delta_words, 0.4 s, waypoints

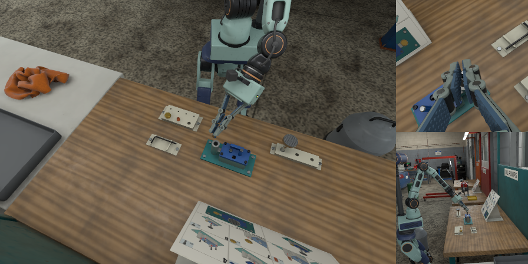R 62 526 331, -49 72 -49, -72 -1 69, 5. Base. Camera 681, 1 85 52, 100 -1 0

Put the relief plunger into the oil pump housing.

R right 7 down 27 near 7 ccw 2 close 5
